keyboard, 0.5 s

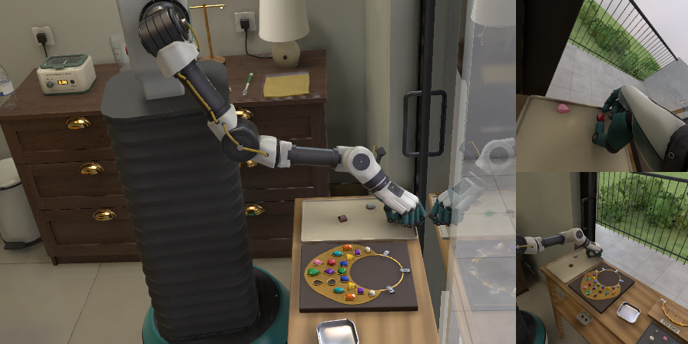R 280 1082 1354, 8 99 -5, 87 -10 -49, 10, tips 18 29 106, 18 65 107, 7 43 74, -10 40 66, -21 39 60. Base. Camera 1086, -6 54 84, 99 10 0

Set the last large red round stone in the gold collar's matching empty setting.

> x6 thumb 0 3 -1 index 0 -5 0
